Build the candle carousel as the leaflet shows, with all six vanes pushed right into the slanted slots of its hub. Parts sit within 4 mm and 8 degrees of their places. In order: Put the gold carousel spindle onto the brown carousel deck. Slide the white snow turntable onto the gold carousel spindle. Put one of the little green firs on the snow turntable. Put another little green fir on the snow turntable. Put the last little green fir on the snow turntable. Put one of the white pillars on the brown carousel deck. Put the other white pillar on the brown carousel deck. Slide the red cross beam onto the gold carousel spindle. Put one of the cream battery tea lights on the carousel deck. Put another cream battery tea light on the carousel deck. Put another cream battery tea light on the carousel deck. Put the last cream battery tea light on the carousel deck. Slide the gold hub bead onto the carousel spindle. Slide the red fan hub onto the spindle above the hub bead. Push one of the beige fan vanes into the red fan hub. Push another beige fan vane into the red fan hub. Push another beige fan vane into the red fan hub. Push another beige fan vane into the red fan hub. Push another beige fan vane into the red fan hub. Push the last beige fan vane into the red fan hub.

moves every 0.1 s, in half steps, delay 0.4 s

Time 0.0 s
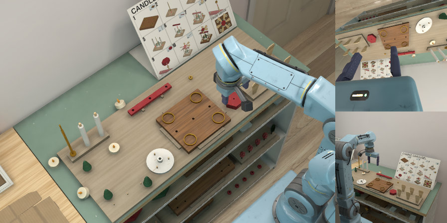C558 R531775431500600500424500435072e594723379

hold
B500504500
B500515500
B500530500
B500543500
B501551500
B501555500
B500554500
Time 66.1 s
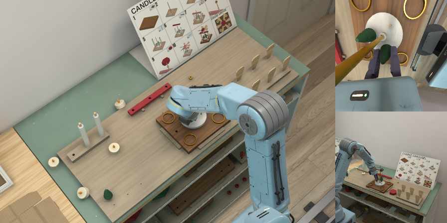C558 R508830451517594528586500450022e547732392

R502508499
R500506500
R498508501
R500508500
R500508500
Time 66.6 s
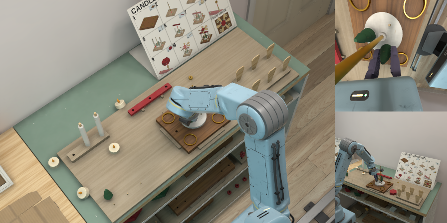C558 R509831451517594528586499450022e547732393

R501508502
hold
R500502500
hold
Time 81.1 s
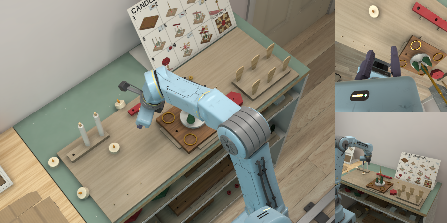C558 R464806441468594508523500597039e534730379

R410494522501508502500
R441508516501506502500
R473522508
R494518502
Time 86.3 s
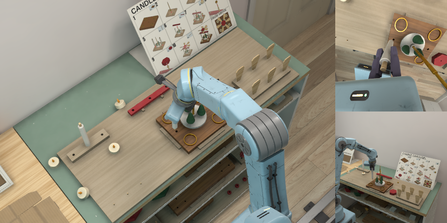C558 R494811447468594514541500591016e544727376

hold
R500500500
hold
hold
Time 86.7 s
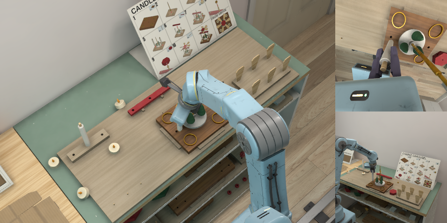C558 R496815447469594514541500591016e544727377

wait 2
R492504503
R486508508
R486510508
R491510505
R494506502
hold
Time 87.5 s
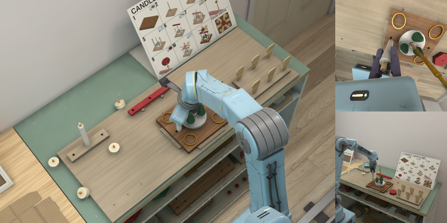C558 R495816448469594514541500591016e544727377

hold
hold
R500502500
R500504500
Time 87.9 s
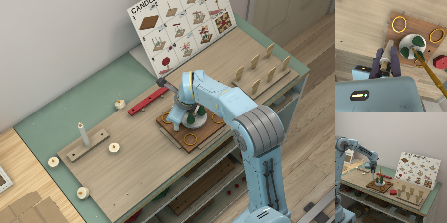C558 R493817449469594514541500591016e542728379

R500506500
R500508500
R500508500
R500510500
R500510500
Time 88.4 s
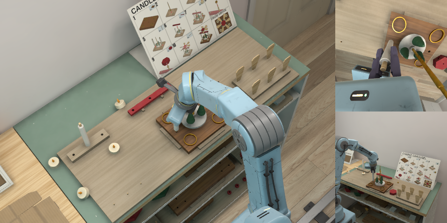C558 R493818449469594514541500591016e542728379

R500510500
R500510500
R500510500
R500510500
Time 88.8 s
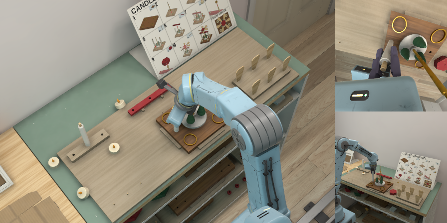C558 R493820449469594514541500591016e542728380

hold
hold
R500500500
hold
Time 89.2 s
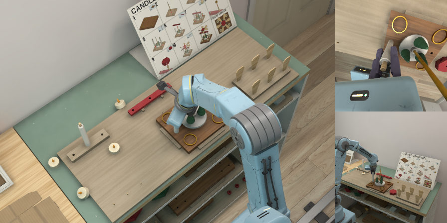C558 R493822449469594514541500591016e541729381

hold
hold
R500500500500500500514
hold
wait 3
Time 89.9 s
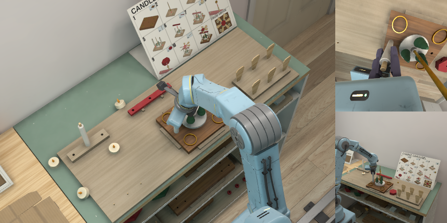C558 R493822449469594514541500591016e541729381

hold
R506490501
R511476501
R519456498
R519440492
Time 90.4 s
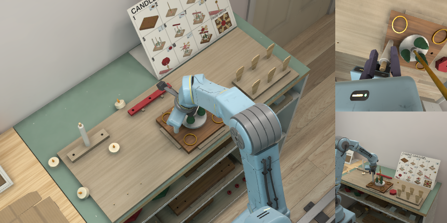C558 R493822449469594514541500591030e541729381

R507432489500498500500
R481436489498496501508
R439450490500492500500
R400464489500490500500
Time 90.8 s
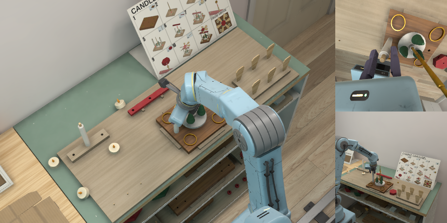C558 R495817449469594514541500591030e543728378

R382474488500490500500
R380474489500488500500
R380478489500488500500
R379486491500488500500
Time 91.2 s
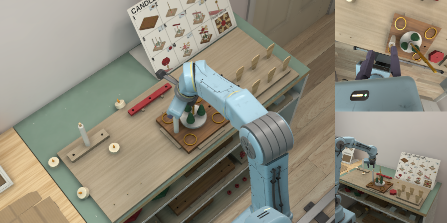C558 R491803447468594513537500593038e545726374

R377492489500488500500
R379498488501488502500
R377506489501488502500
R382512488500488500500
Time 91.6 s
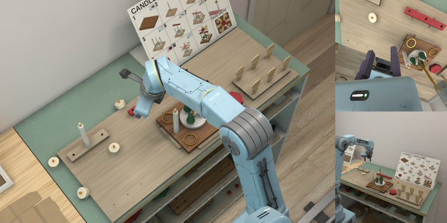C558 R465797445467594510530500596038e534730380

R387516489500490500500
R401520491501492502500
R435528495501494502500
R472532499
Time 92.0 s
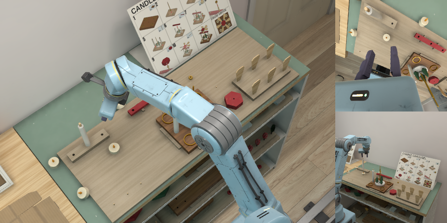C558 R438797442467594507521500598038e517738387

R494520499
hold
hold
hold
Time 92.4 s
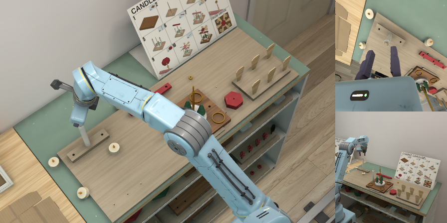C558 R418801440466594505515500599038e502750391

hold
hold
hold
hold
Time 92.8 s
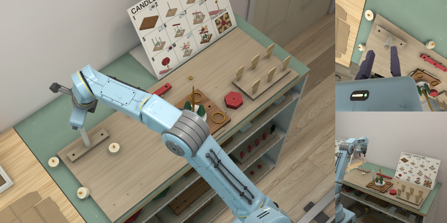C558 R416804440466594505514500599038e501751391

hold
R497516500
R497532500
R496544498
R496548498
R497548500500498500500e499508511
R499544498
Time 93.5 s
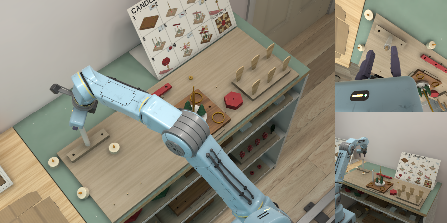C558 R416805440466594505514500599038e501751392

R502536499
R500530497
R499520498
R499510496
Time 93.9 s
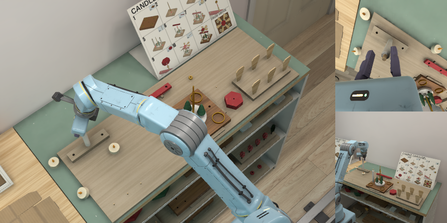C558 R416817440466594505514500599038e500752393

R500504497
hold
hold
R500500500500500500462
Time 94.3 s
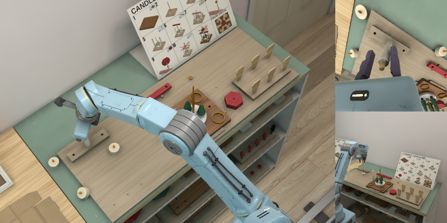C558 R415822439466594505514500599038e499753394

hold
hold
hold
hold
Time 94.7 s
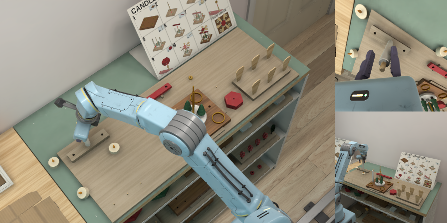C558 R416823439466594505514500599038e499753394

hold
hold
hold
R498488501
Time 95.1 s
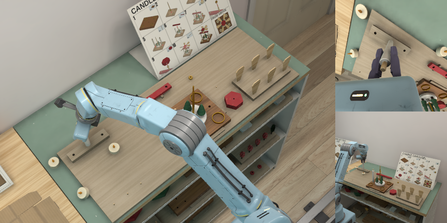C558 R416823439466594504514500599017e499753394

R501474502
R505456504
R515448509
R548456523
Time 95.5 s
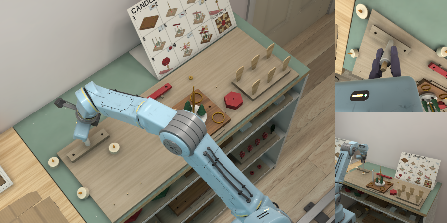C558 R416823439466594504514501599016e499753394

R586470542
R605474553
R609476555
R609478555
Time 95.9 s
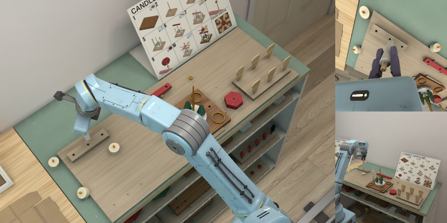C558 R418813440466594505513500599016e501751393

R610478556e567474514
R609478555
R610478556
R609478555
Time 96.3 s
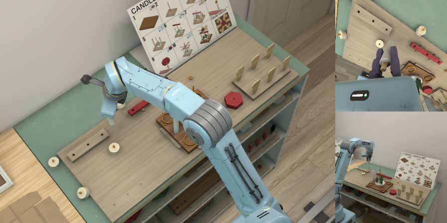C558 R441808452466594505514500599016e515743394

R610476556
R610478556
R609480552
R613490544
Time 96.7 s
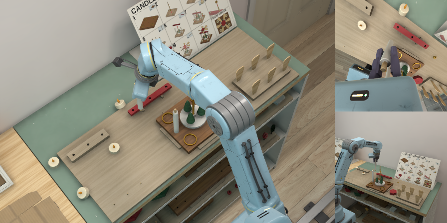C558 R465803464466594505513500599016e528738397

R617504530
R617524510
R615540491
R604552480
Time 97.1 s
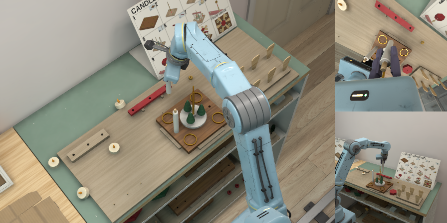C558 R490798476466594505513500599016e538736399

R590558478
R556552484
R525542493
R507524499
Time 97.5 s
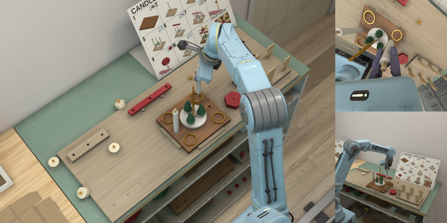C558 R515804476465594505514500599016e548734398

hold
hold
hold
hold
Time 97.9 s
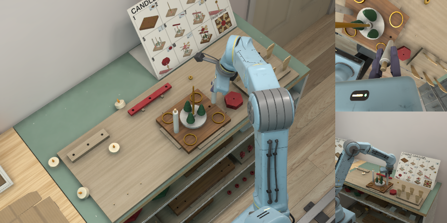C558 R525815474466594505514500599016e553733397

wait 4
R490504500
R481508502e501504507
R481512502
R488512501
hold
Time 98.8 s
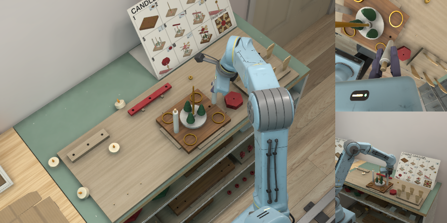C558 R525815474466594505514500599016e553733397

hold
hold
hold
R500500500
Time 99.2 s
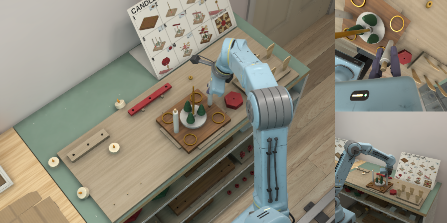C558 R522817474466594505514500599016e552734399

R500504500
R500506500
R500508500
R502508499
R500510500
R500510500
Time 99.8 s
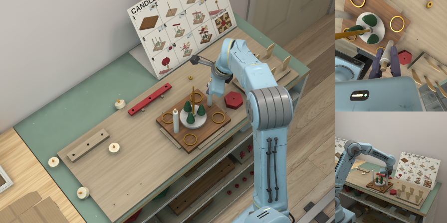C558 R522818474466594505514500599016e552734399

R500510500
R498510501
R498510501
R498510501
